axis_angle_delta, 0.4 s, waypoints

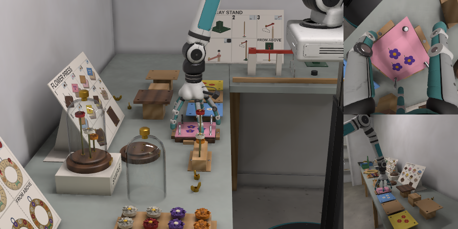R 503 136 56, 0 0 -100, 100 0 0, 156, tips 0 -87 147, 99 -32 140, 51 69 147, -50 69 147, -89 -29 145. Base. Camera 409 1856 730, 9 -93 -35, -100 -9 -1

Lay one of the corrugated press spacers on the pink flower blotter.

position: -0.5 -7.0 5.3; rotation: -0.14 0.04 -0.99 0.5; gripper: 15.8; thumb: 0.0 -0.2 0.0; index: 0.6 -0.2 -0.4; middle: 0.2 0.3 0.0; ring: -0.2 0.3 0.0; little: -1.5 -0.5 -0.9
